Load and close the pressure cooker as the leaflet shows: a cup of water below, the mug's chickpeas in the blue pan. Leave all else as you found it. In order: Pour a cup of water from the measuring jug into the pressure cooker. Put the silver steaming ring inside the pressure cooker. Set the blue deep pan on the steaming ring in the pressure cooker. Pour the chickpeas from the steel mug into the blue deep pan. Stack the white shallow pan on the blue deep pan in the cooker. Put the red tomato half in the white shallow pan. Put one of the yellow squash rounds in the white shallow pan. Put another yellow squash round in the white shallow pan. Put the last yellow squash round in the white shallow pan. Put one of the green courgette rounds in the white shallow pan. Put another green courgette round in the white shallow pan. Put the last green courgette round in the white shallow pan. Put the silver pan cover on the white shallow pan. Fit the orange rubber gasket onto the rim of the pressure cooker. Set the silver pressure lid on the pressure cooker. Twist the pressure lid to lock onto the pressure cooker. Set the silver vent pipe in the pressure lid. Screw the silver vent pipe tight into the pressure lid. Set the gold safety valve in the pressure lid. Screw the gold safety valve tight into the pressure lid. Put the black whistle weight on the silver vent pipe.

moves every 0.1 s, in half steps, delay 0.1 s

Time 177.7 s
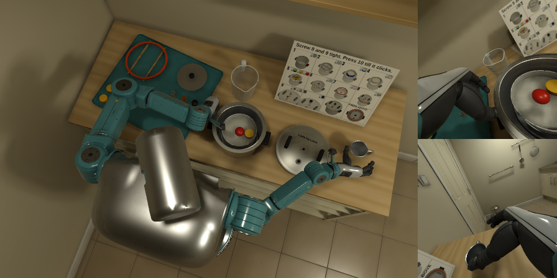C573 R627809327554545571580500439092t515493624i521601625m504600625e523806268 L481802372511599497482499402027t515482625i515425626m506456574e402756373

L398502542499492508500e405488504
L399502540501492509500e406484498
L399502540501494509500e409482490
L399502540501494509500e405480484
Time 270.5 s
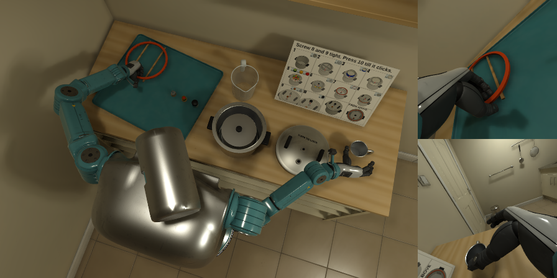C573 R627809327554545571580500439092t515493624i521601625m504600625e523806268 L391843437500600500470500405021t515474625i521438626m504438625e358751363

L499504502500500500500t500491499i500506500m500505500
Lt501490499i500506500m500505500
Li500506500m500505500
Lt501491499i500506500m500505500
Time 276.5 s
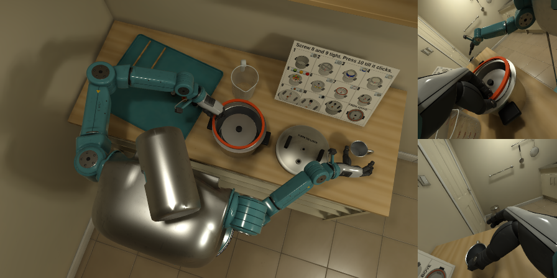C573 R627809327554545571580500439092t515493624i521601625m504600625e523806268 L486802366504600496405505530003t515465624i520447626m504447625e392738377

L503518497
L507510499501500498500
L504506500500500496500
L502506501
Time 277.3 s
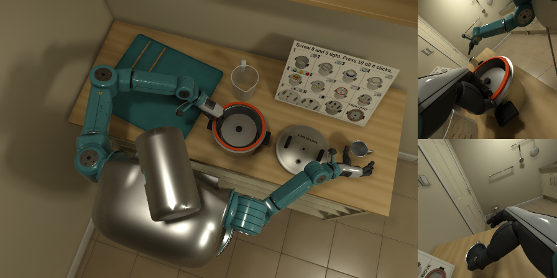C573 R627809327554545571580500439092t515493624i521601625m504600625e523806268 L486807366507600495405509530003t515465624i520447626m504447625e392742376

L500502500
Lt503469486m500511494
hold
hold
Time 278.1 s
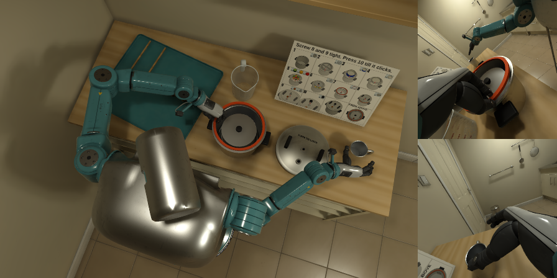C573 R627809327554545571580500439092t515493624i521601625m504600625e523806268 L486807366508600495405509530003t515465624i520447626m503447625e391743376

Lt500501500i500499500m500499500
Lt500501500i501499500m500498500
Lt500501499i500498499m499498499
Lt500502499i500498499m500497499
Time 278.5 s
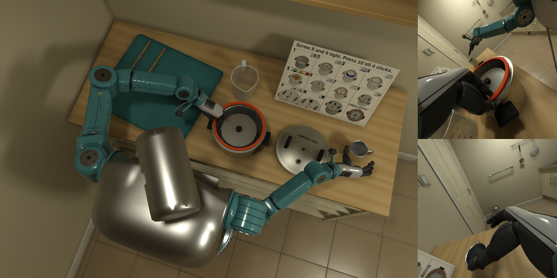C573 R627809327554545571580500439092t515493624i521601625m504600625e523806268 L486807366508600495405509530008t515467625i520445626m503444625e391743376

Lt500508500i500489499m500492500
Lt500507500m501492500
Lt500503501i501493500
Lt500498500m501498500
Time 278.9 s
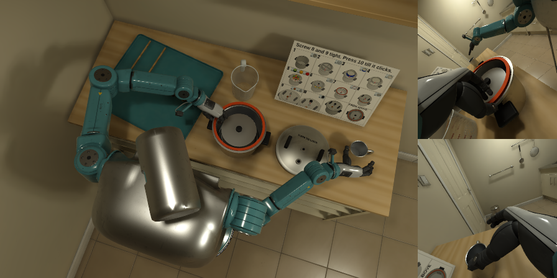C573 R627809327554545571580500439092t515493624i521601625m504600625e523806268 L486807366508600495405510530023t515474624i521435625m503437625e391743376

Li500501500
Li500501500
hold
hold
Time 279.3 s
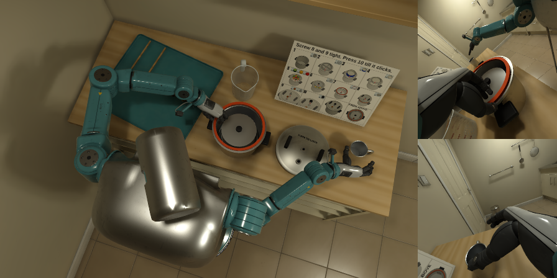C573 R627809327554545571580500439092t515493624i521601625m504600625e523806268 L486807366508600495405510530020t515471624i521436625m504436625e391743376

L500496500
L500488500
L503474499499500502500
L507458499500500504500e511464505
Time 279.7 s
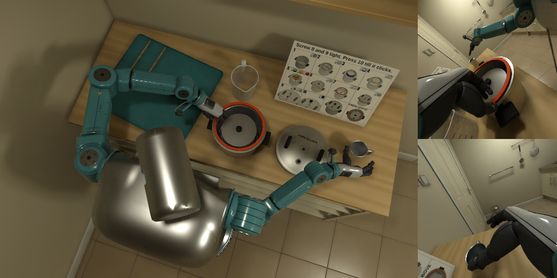C573 R627809327554545571580500439092t515493624i521601625m504600625e523806268 L487805366508600494405509530020t515471624i521436625m504436625e391741376

L522444494504498510500
L541434489509496519500
L551434487510496524500
L548442488510496524500
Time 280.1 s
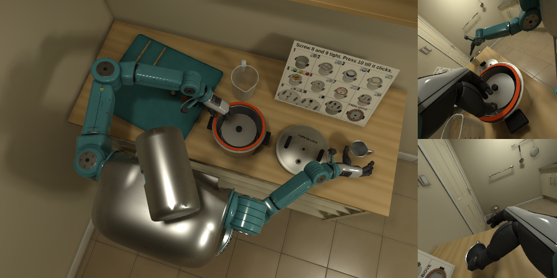C573 R627809327554545571580500439092t515493624i521601625m504600625e523806268 L492793364498600499404499528020t515471624i521436625m504436625e398732377

L535456489508496518500
L523470492504496510500
L512484496502498505500
hold
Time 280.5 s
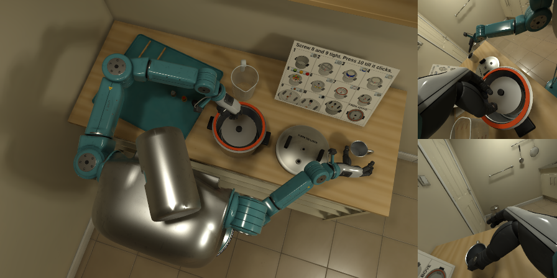C573 R627809327554545571580500439092t515493624i521601625m504600625e523806268 L498785363487599503404487525020t515471624i521436625m504436625e411723375

hold
hold
hold
hold
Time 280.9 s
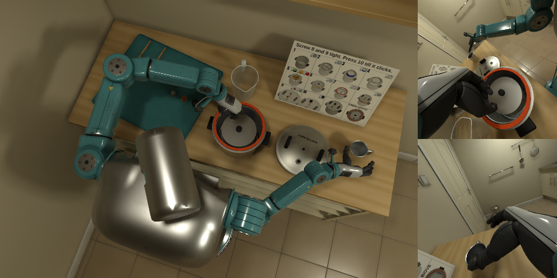C573 R627809327554545571580500439092t515493624i521601625m504600625e523806268 L499785363486599503404486525020t515471624i521436625m504436625e412722375

L502506494t500496500i500505500m500504500
L508512486499500497500
L516524472499500493500t500496500i500505500m500504500
L523534460499500491500t500496500i500505500m500504500e519510497
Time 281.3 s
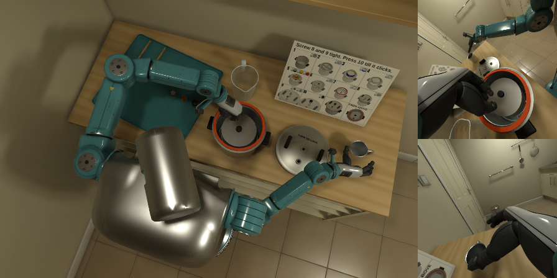C573 R627809327554545571580500439092t515493624i521601625m504600625e523806268 L500787361488599503404487525013t515468624i521440625m504439625e413723375

L530544448498500490500t500496500i500505500m500504500
L536550439496500488500t500496500i500506500m500505500
L537556437496500488500t500496500i500506500m500505500
L532556444498500488500t500496500i500505500m500505500
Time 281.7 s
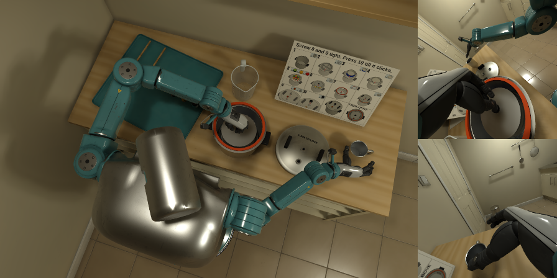C573 R627809327554545571580500439092t515493624i521601625m504600625e523806268 L507796349495600501403495525004t515463624i521446626m504444625e418727374

L520552463t500496500m500505500
L510546480500500496500t500496500
L504536495t500498499i500503499m501501500
L500526500t501493498i499505498m501502499e501512498
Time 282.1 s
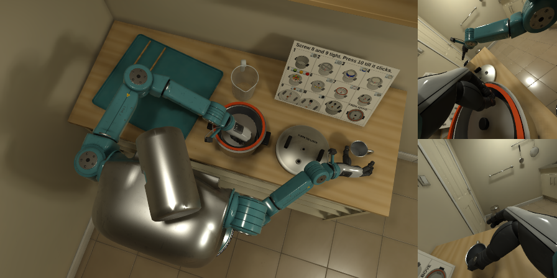C573 R627809327554545571580500439092t515493624i521601625m504600625e523806268 L511807342500600500403500525000t515460625i521449626m504449625e424734372

L500514500t501490497i499507497m501503499e505502498
Lt501496499i500503499m500501500
Li500503499
Lt501497499
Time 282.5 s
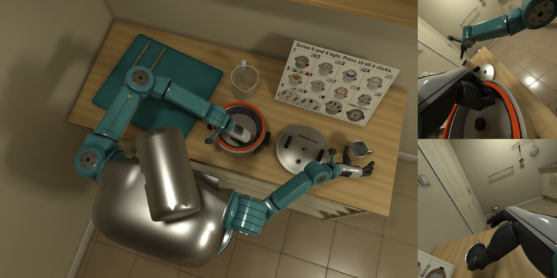C573 R627809327554545571580500439092t515493624i521601625m504600625e523806268 L511809342500600500403500525000t515458624i521449626m504450625e424736372

hold
hold
L501500498
L500500496i500503499
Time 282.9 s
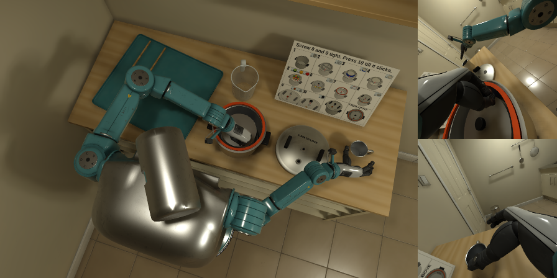C573 R627809327554545571580500439092t515493624i521601625m504600625e523806268 L511809342500600500403500525000t515459624i521449626m504450625e424735372

L501500492
L501500492t500497499
L501500492
L499500491
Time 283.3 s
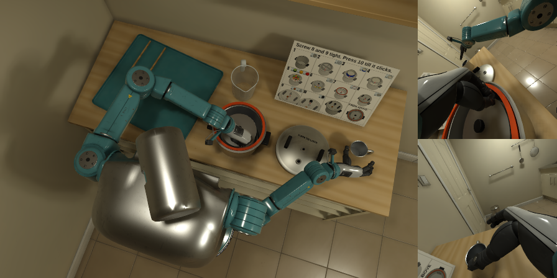C573 R627809327554545571580500439092t515493624i521601625m504600625e523806268 L511809341500600500403500525000t515459624i522449626m504450625e425736372

L499500491
L500500494
L502500496
hold
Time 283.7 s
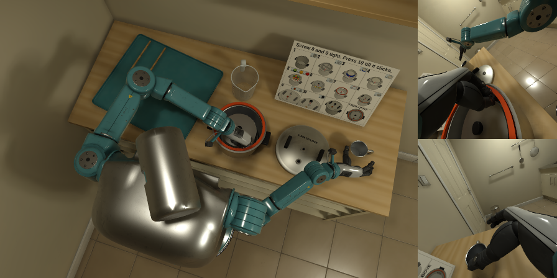C573 R627809327554545571580500439092t515493624i521601625m504600625e523806268 L511809339500600500403500525000t515459624i522449626m504450625e425736372

hold
hold
L498490506i499502499
L496478514t500501500i500499500m500497500
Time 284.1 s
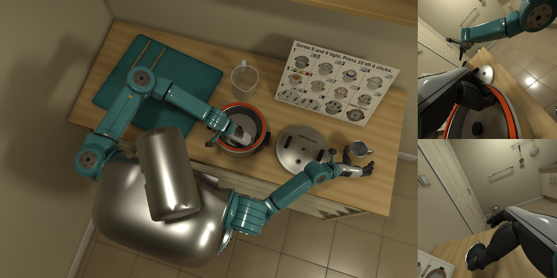C573 R627809327554545571580500439092t515493624i521601625m504600625e523806268 L511809339500600500403500525000t515459624i522449626m504450625e425736372

L487462531500500504500t500507500i500491500m500490500
L476450548501500509500t501511500i501485501m500486500
L467436564502500512500t501510500i499488499
L462430571504500512500
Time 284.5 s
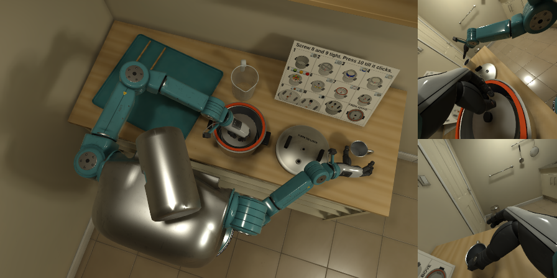C573 R627809327554545571580500439092t515493624i521601625m504600625e523806268 L507800347496600501403496525012t515466624i522439626m504439625e421730373

L464432567504500512500t500503500i499499499
L469442559502500512500
L478460543501500509500
L487474527502500505500e489482500
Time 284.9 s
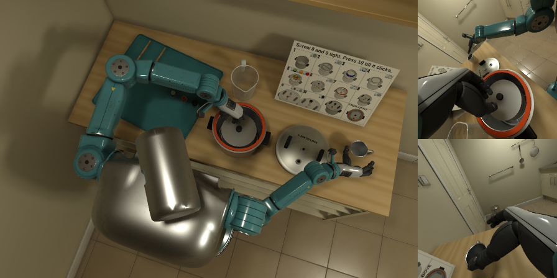C573 R627809327554545571580500439092t515493624i521601625m504600625e523806268 L500787360488599503404488525020t515470624i521436625m504436625e414723375

L493488512e498488499
Le503492499
hold
hold
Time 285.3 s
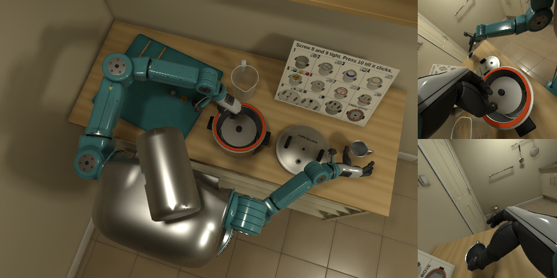C573 R627809327554545571580500439092t515493624i521601625m504600625e523806268 L498785363487599503404486525020t515471624i521436625m504436625e412721375

hold
L493500501500496500500
L482500506500492500500
L464500513501484498500
